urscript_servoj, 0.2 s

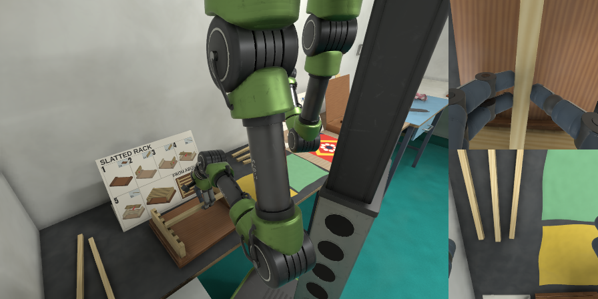R joints 47 0 131 23 -96 153, 369 -468 275, 0 0 -100, -98 18 0, 126, tips 0 -75 146, 12 74 147, -12 74 147. L joints -27 -28 126 -10 -59 -164, 330 111 117, 0 0 -100, 97 -24 0, 11, tips 0 14 145, 12 -14 147, -12 -15 146. Torso joints 716. Base. Camera -137 575 734, 53 -68 -51, -80 -61 -2
servoj([0.8203, -0.0056, 2.2899, 0.3994, -1.6800, 2.6677]) # right
rq_move(0) # right
set_thumb([0.000, -0.075, 0.146]) # right
set_index([0.012, 0.074, 0.147]) # right
set_middle([-0.012, 0.074, 0.147]) # right
servoj([-0.4735, -0.4872, 2.2012, -0.1720, -1.0329, -2.8694]) # left
rq_move(233) # left
set_thumb([0.000, 0.014, 0.145]) # left
set_index([0.012, -0.014, 0.147]) # left
set_middle([-0.012, -0.015, 0.146]) # left
set_torso([0.716])
set_base([0.000, 0.000, 0.0000])

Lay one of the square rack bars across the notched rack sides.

servoj([-0.4799, -0.4849, 2.2012, -0.1823, -1.0399, -2.8588]) # left
rq_move(255) # left
set_thumb([0.000, 0.004, 0.142]) # left
set_index([0.012, -0.004, 0.143]) # left
set_middle([-0.012, -0.005, 0.143]) # left
set_base([0.000, 0.000, 0.0001])
